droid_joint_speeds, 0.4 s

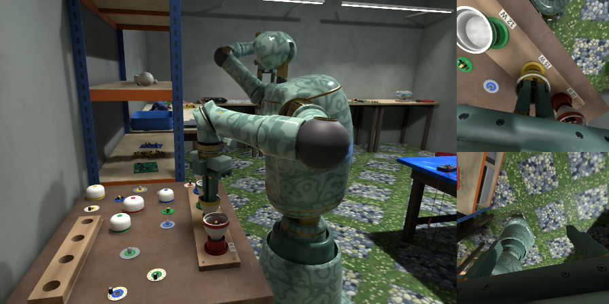R joints 143 19 45 112 1 124 30, 91 -520 336, 0 1 -100, -68 -73 -1, 110. L joints 122 83 -104 136 130 -111 -48, 371 337 92, 0 0 -100, -69 73 0, 9. Torso joints 205. Base. Camera 357 1023 411, -4 -96 -27, -100 4 2

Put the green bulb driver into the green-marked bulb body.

[0.00, 0.00, 0.00, 0.00, 0.00, 0.00, 0.00, 0.00, 0.06, -0.01, 0.05, 0.00, 0.13, -0.10, 0.06, 0.78, 0.000, 0.000, 0.000, 0.000]
